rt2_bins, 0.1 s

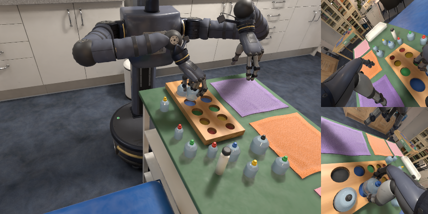R 485 57 89, 0 0 -100, 70 72 0, 43, tips 15 17 124, 24 75 126, 6 74 125, -10 43 56, -22 42 51. L 523 234 189, 0 0 -100, -100 0 0, 96, tips 15 12 123, 23 -106 124, 6 -106 125, -10 -40 66, -21 -39 60. Base. Camera 1148 -320 600, -73 27 -63, 30 95 5

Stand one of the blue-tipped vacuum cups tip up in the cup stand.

0 128 128 124 128 128 128 181 128 128 128 128 128 128 128 128 128 128 128 128 128 128 128 128 128 128 128 128 128 0 128 128 128 128 128 128 128 128 128 128 128 128 128 128 128 128 128 128
